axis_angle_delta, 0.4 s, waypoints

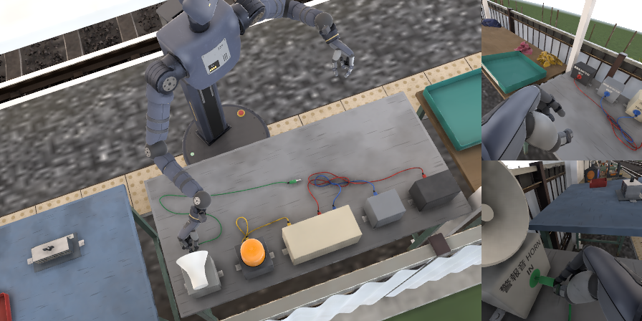R 559 -572 48, 64 -27 -72, -38 -92 1, 0, tips 13 38 125, 16 54 126, 6 44 72, -10 40 64, -21 39 58. L 476 345 263, 44 -60 -67, -81 -58 0, 13, tips 15 -27 124, 15 -67 125, 7 -44 74, -10 -40 66, -21 -39 60. Base. Camera 1123 -603 1930, -35 21 -91, 67 74 -9

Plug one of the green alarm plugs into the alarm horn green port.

right position: 1.1 -0.1 -0.1; rotation: -0.10 -0.70 0.70 0.4; thumb: 0.5 2.5 -1.0; index: 0.5 -2.4 -1.1; middle: 0.0 0.0 -0.4; ring: 0.0 0.0 -0.4; little: 0.0 0.0 -0.3
left position: 0.1 0.1 -0.1; rotation: 0.12 0.98 -0.14 0.1; gripper: 1.3; thumb: 0.0 0.0 0.0; index: -0.1 -0.1 0.0; middle: 0.0 0.0 0.0; ring: 0.0 0.0 -0.1; little: 0.0 0.0 0.0
